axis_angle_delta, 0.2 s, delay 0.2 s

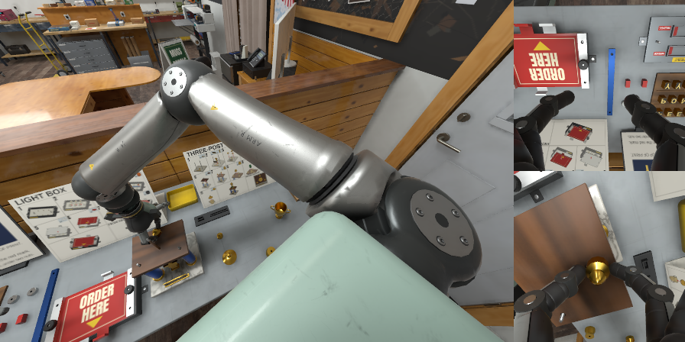R 524 74 196, 0 0 -100, 85 -53 -1, 25, tips 0 -24 145, 23 103 129, 0 18 147, -23 102 129. L 513 500 262, 0 0 -100, 33 94 0, 55, tips 0 37 144, 23 -102 129, 0 -36 147, -23 -103 129. Base. Camera 116 -46 787, 51 -42 -75, -63 -77 0

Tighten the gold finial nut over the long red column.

right position: -0.1 0.0 0.0; rotation: 0.00 0.02 -1.00 6.2; gripper: 0.7; thumb: 0.0 1.2 -0.3; index: 0.0 -1.0 0.8; middle: 0.0 -1.2 -0.5; ring: 0.0 -0.8 0.7
left position: 0.0 0.0 0.0; gripper: 5.6; thumb: 0.0 0.0 0.0; index: 0.0 0.1 0.0; middle: 0.0 0.0 0.0; ring: 0.0 0.1 0.0
base: 0.0 0.0 0.0
